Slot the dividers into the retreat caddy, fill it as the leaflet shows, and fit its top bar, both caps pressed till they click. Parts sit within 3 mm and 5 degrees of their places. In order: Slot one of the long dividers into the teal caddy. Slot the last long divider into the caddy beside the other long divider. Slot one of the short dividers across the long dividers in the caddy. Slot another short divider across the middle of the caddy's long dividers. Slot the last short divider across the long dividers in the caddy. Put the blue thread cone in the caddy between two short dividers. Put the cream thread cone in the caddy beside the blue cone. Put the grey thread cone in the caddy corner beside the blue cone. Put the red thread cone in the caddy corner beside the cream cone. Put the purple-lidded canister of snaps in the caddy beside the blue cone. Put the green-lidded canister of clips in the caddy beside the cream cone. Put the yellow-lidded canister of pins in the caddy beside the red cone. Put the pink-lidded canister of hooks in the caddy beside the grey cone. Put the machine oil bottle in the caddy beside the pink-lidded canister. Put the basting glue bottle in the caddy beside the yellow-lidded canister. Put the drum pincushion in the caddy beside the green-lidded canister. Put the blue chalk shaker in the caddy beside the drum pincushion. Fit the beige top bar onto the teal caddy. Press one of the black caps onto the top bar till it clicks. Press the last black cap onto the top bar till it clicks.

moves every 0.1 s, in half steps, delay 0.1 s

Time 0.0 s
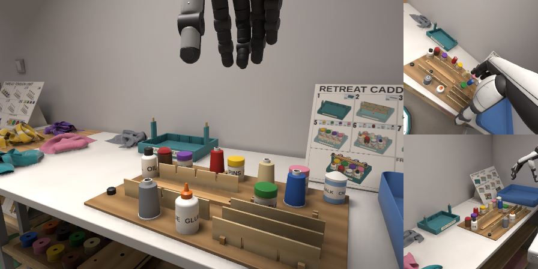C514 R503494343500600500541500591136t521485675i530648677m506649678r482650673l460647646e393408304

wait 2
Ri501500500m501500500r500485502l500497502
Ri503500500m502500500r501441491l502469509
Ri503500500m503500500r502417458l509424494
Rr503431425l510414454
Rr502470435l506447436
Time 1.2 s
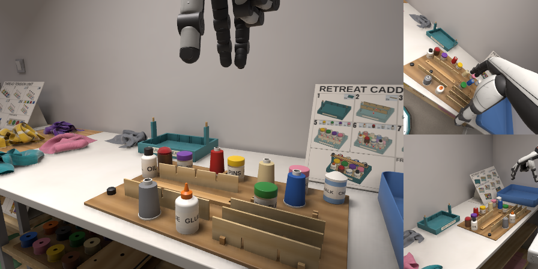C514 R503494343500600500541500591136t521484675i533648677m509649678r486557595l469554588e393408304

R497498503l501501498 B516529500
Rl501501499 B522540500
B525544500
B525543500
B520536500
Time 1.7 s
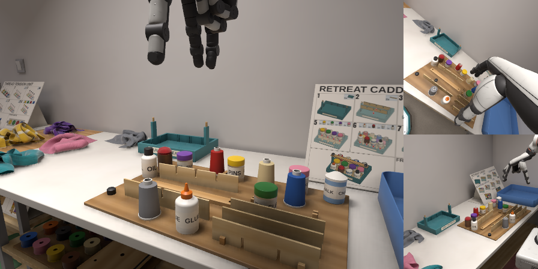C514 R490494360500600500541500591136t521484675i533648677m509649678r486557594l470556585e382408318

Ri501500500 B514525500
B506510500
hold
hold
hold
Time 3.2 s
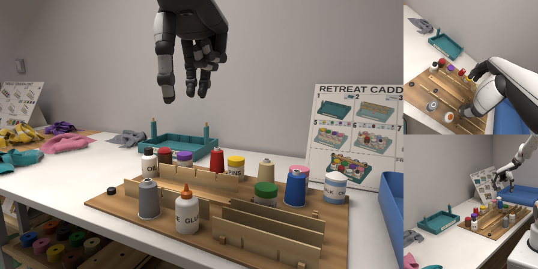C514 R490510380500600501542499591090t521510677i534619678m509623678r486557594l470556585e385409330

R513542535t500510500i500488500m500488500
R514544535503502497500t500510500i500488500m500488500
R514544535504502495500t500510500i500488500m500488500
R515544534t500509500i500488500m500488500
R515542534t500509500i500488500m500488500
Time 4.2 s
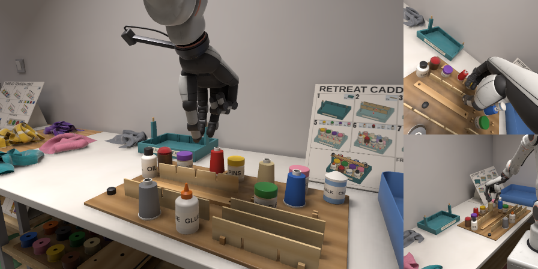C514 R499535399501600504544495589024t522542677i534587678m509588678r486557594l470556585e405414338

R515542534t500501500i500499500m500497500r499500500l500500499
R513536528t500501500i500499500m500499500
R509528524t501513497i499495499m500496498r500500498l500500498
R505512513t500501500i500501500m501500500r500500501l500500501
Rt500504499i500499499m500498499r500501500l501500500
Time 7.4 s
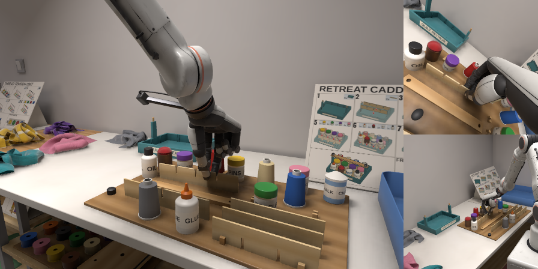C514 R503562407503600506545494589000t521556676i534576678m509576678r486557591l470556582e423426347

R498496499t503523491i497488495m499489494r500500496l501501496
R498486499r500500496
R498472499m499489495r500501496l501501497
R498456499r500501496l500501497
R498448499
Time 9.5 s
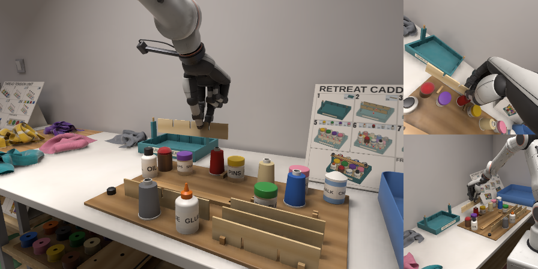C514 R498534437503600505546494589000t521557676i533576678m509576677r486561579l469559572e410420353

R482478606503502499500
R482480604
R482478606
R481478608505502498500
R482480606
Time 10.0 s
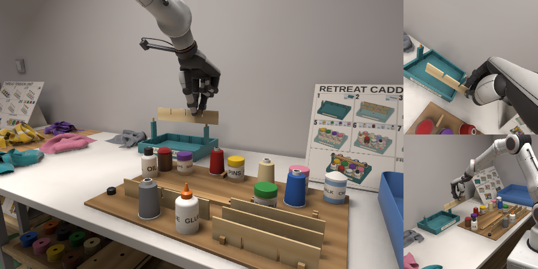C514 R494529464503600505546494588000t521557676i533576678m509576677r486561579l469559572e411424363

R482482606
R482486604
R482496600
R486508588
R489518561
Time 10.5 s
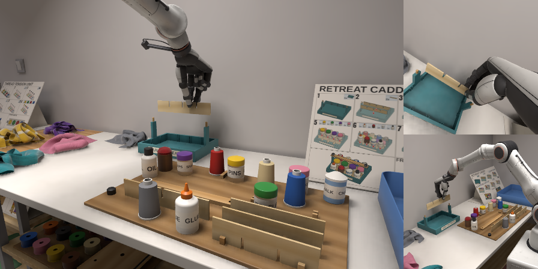C514 R489527494503600506547493588000t521557676i533576678m509576677r486561579l469559572e414438380

R494524532
R498516510
hold
hold
R502498496503502499500
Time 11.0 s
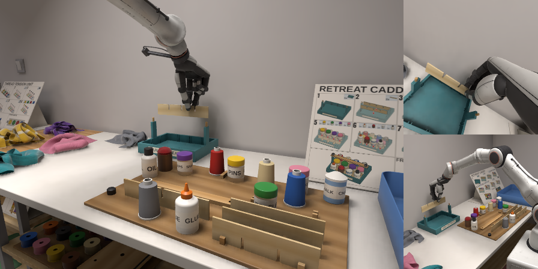C514 R488530499503600507547492588000t521557676i533576678m509576677r486561579l469559572e414441384

hold
R499498497
R498500499
R498512499
R499528497
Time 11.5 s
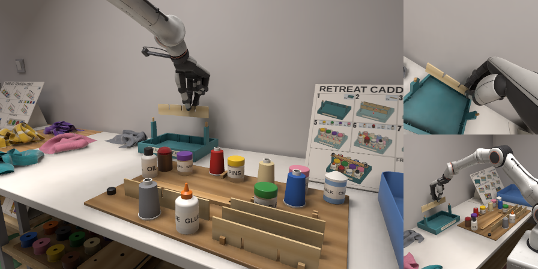C514 R488531499504600508548491587000t521557676i533576678m509576677r486561579l469559572e414440383

R499548497501500503500
R499562497
R500570496503500503500
R500566496
R500550496
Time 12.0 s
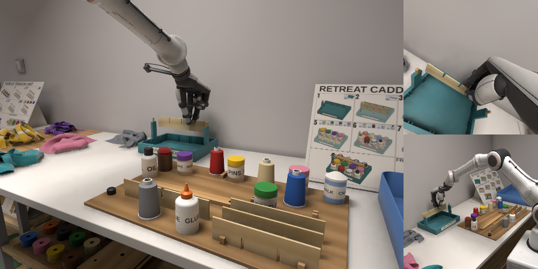C514 R488546499501600509548492587000t521557676i533576678m509576677r486561579l469559572e417445386

R499532497502500501500
R499520497
R501512498
R503504497
R504502495
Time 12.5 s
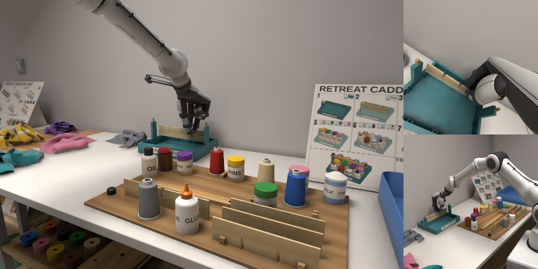C514 R489554499501600509548491587000t521557676i533576678m509576677r486561579l469559572e419449387

R503502495
R499504497501500498500
R499506497499500497500
R498508499497500497500
hold
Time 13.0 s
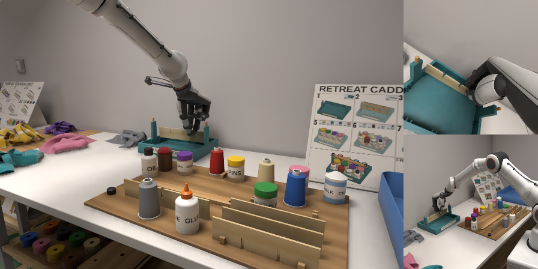C514 R489555498502600509548491587000t521557676i534576678m509576677r486561579l469559572e419449388

hold
hold
R499506497
R499516497
R499522497501500498500
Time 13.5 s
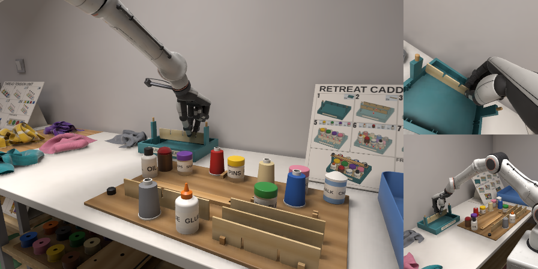C514 R489558498503600508548492588000t521557676i534576678m509576677r486561579l469559572e419450388

R501518498
R498514499
R498512499499500497500t502522492m499488494
hold
R499500497500500500500
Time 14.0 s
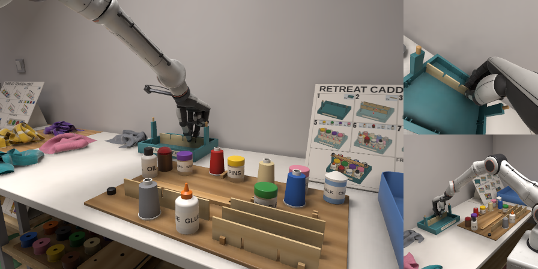C514 R489562498505600508547491588000t521557676i534576678m510576677r486561579l469559572e419452389

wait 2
Rt501517494i498491497m498491496
R498500499t500506498i499497499m499497499
Rt500499500i500501500m500501500
Rt500499500i500501500m501501500
R499500497t500499500i500502500m501502500
R499494497t500501500i500500499m500500499
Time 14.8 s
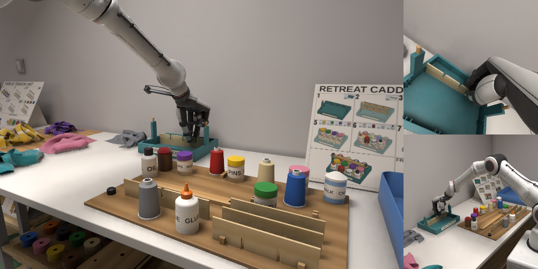C514 R489562498504600508548491588002t521555676i534578678m510578678r486561579l469559572e419452389

R499478497t500497500i500503500m500503500
R500460496t501492500i500506500m500507500r500497504l501498505
R500442480t501492500r500495505l500498505
R499432460t500496500i500504500m499504500r500499507l501498508
R496442432r500499505l501498506
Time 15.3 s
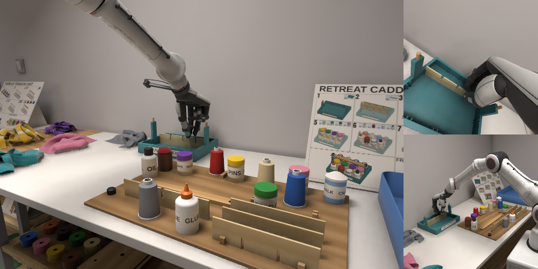C514 R489553496505600508548490587016t522547676i534584678m510585678r486557584l469557576e417444385

R494462409r500500504l500500504
R493482396r500500503l500500502
R496494395497500503500r500500503l500500503
R496502395r500500503
R494504394r500500503
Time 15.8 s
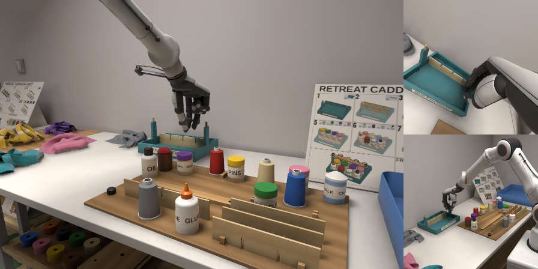C514 R487546471505600508548490587017t521547676i534585678m509586678r486557591l469556583e412428369

R495506392497502501500r500500503
R494508389
R493510391497500503500
R493510391
R495508392
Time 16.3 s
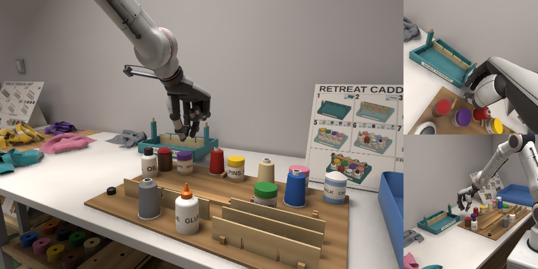C514 R486547445505600508549491587017t521547676i534585678m509586678r486557594l469556584e409421358

R494508394497502503500
R492508393
R494508394
R495508392
R495510392
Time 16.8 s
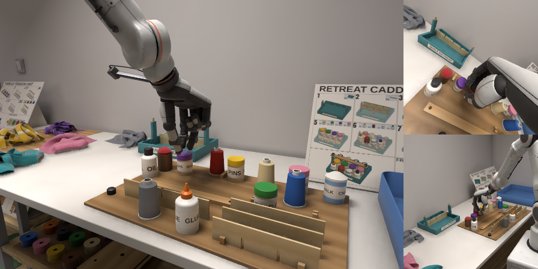C514 R485549414504600507550492586017t521547676i534585678m509586678r486557594l469556584e404415343

R492510393
R494508394497502503500
R493508400
R495506407
R496506432
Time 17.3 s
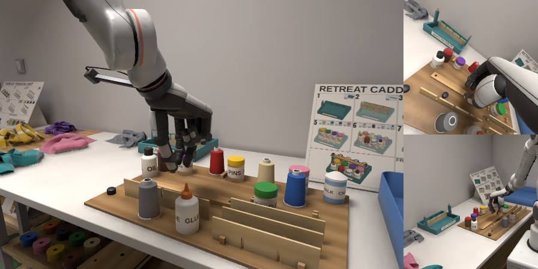C514 R484550386504600507551492586017t521548676i534585678m509586678r486557594l469556584e401413334

R498504453
R499502478
hold
hold
R497500501
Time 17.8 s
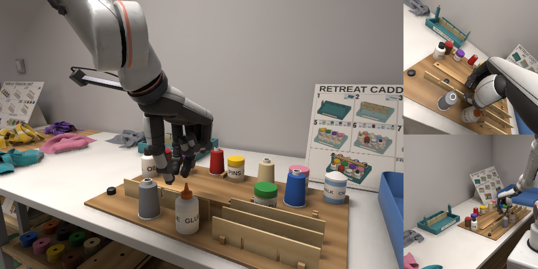C514 R484551378503600506551493586017t521547676i534585678m509586678r486557594l469556584e401413333

R498502499
R498510499
R500522500
R499536502
R499542502
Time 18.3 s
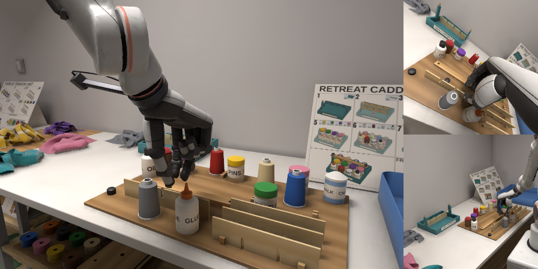C514 R484555378503600506550494586017t521548676i534585678m509586678r486557594l469556584e405414333

R498536499
R498526499t500502500i500498500m500498500
R498514499t500504500i500496500m500496500
R500504500i500496500m500496500
Rt500503500i500496500m500495500
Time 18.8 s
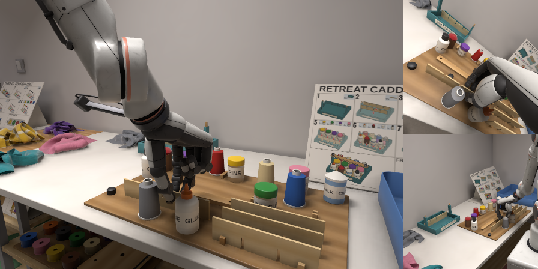C514 R484562378503600506550494586011t521550676i534583678m509583678r486557594l469556584e410416334

R498500499t500503500i500496500m500495500
Rt500503500i500496500m500495500
Rt500503500i500495500m500495500
Rt500504500i500495500m500496500
Rt500503499i499499499m500498499r500500499
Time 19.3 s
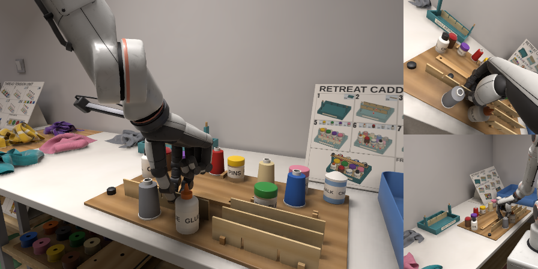C514 R484562378503600506551494586002t521553676i534577678m509577678r486557594l469556584e410416334

Rt501513496i498496498m500495497r500500496l501500498
Rt502522492i498492496m499491495l501501496
Rt503523491i498490496m499490494r500500496
Rt502523491i498488495m499488494r500500496l501501496
R500492500r500500496l501501497
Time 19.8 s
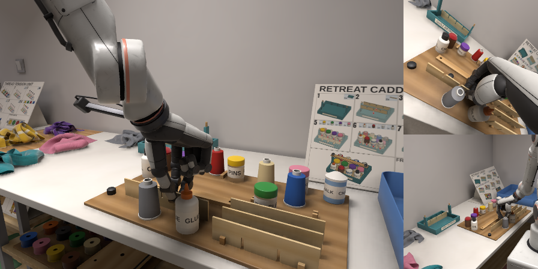C514 R483562378503600506551494586000t522556676i533576678m509576677r486557589l470557580e410416334

R500480500r500501496l501501497
R498464499i497489496r500501496l500501497
R498450499
R498450499r499501496l500501497
R500462500
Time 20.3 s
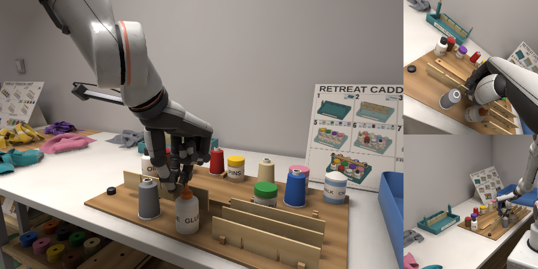C514 R484554378503600506551493586000t522556676i533576678m509575678r486558584l470558576e402413333

R500478500r499501497l500501497
R500490500
Rr500502498
hold
R497500501
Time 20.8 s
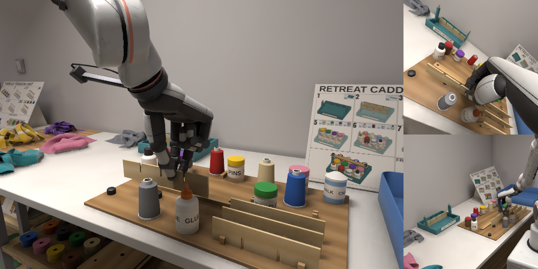C514 R484550378503600506551494586000t522556676i533576678m509575678r486560579l469560572e400412332

R497490501
R499472502
R500446509
R500424520
R499420541
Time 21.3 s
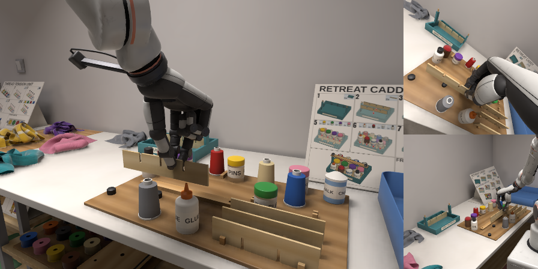C514 R484539380503600506550493586000t522556676i533576678m509575678r486560579l469560572e392410332

R497432569
R496458589500498500500
R496482599
R497502607502498501500
R497516607
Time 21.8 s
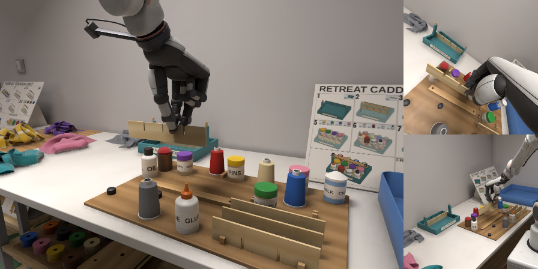C514 R483530404503600505550494587000t522556676i533576678m509575678r486560579l469560572e391410336

R496522604503498499500
R496524604
R496524604504498500500
R496524604
R497522602
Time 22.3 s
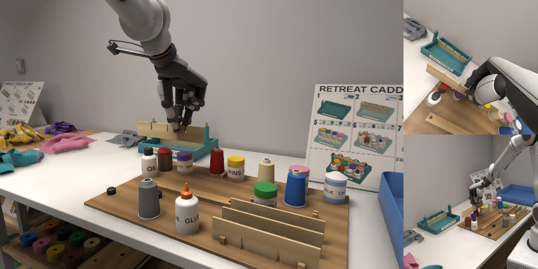C514 R482537432501600505548495587000t522556676i533576678m509575678r486560579l469560572e401415349

R497522602503498497500
R496522604
R496522604
R497522607
R498522605503498499500
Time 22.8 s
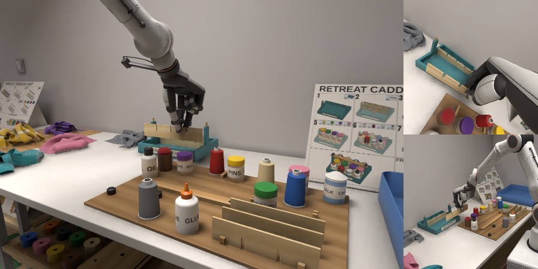C514 R482544461502600505547494588000t522556676i533576678m509575678r486560579l469560572e409424365

R496522599
R497520598
R498516581
R499510555
R496506531
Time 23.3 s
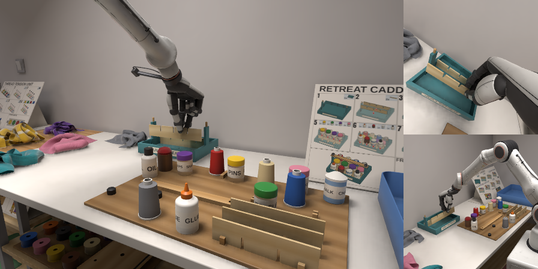C514 R481549484502600505546495588000t522556676i533576678m509575678r486560579l469560572e413435378

R499502513
hold
hold
R499500497503500499500
hold
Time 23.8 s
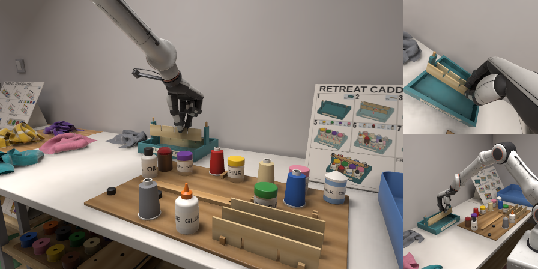C514 R481549486502600507546493588000t522556676i533576678m509575678r486560579l469560572e413436379

hold
hold
R500504500501500503500
R501512498503500503500
R501514498505500504500
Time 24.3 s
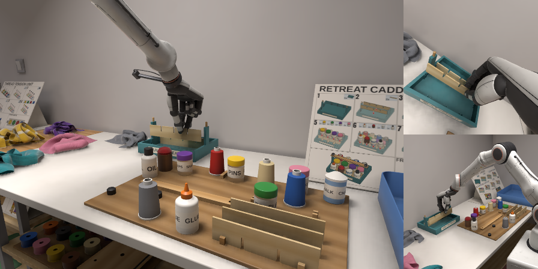C514 R481551486501600508547493588000t522556676i533576678m509575678r486560579l469560572e414437380

R499512497
R499510497
R499510497502500501500
R503506497
R506502496
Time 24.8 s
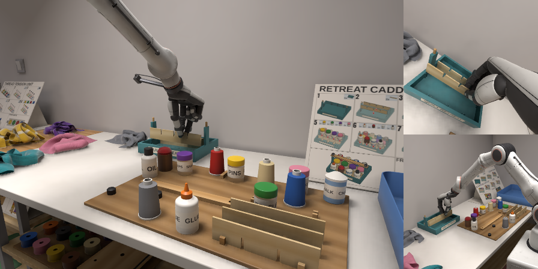C514 R482554485500600510546492588000t522556676i533576678m509575678r486560579l469560572e415438380

R504500495
R499502497
R499506497499500497500
R498508499497500497500
R499506497
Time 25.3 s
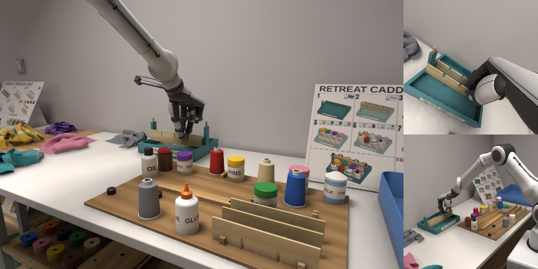C514 R482555485500600509546492588000t522556676i533576678m509575678r486560579l469560572e415438380

hold
hold
hold
R500506500
R500516500
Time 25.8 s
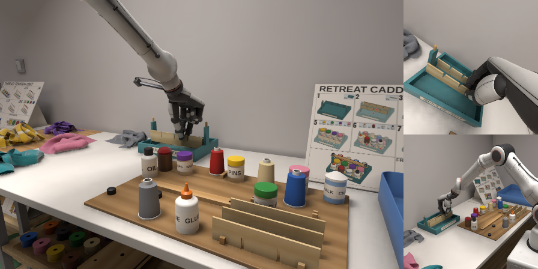C514 R482557485501600509547492588000t522556676i533576678m509575678r486560579l469560572e415439381

R501520498
R498518499
R498516499499500497500
R498514499
R498506499
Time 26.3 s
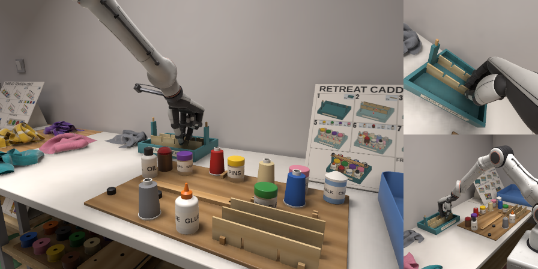C514 R482562486502600508546492588000t522556676i533576678m509575678r486560579l469560572e416441383

Ri498490496r499501500
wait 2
Rt501511496i499495498m499494497
R498502499t499500500i499500500m500499500r501500500
Rt500499500i500501500m500501500
Rt500499500i500502500m500502500
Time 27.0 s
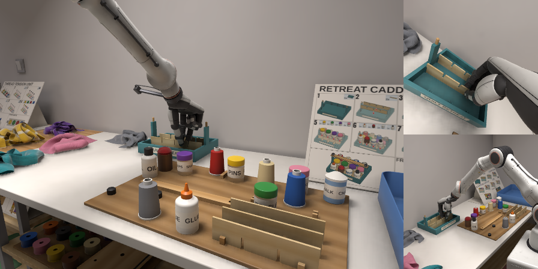C514 R482562486502600508546492588001t521554676i533576678m509576678r486561580l469560572e416441383

R499500497t500499500i500502500m500502500
R499494497t500498500i500503500m500503500r499500500
R501476498t500494500i500506500m500507500r499499502l500498504
R501456498t500497500i500503500m500504500r500495505l500498505
R505432485t500498500i500503500m500504500r500497509l501497508
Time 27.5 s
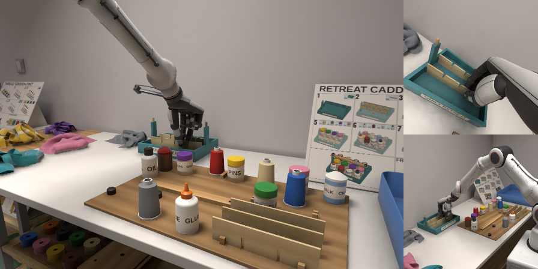C514 R482559486502600508546492588011t521550676i533582678m509582678r486560581l469558574e415439381

R510424465r500499506l501499505
R520430439r500500504l500501504
R527452413r500500503l500500502
R533474401r500500503l500500502
R535488395497500501500r500500503
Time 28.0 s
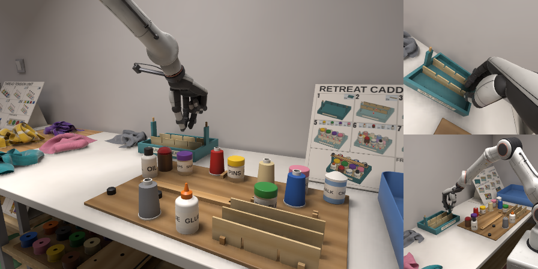C514 R486544473503600509547491588013t521549676i533583678m509584678r486557589l469557581e413430371

R536500393497502501500r500500503l501500502
R536504393l501499501
R534508394l501499501
R535510391497502501500l500499501
R534508394
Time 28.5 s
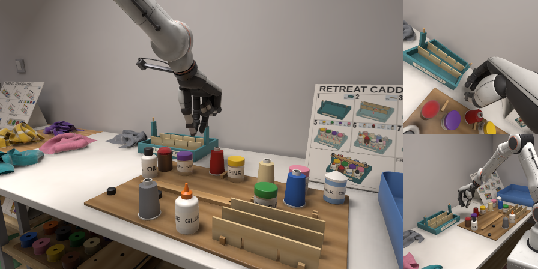C514 R496543443503600508547491588014t521549676i533584678m509584678r486557593l470556584e414423356

R534508393
R536508393
R535508395497502501500l501500500
R534508393
R534506394
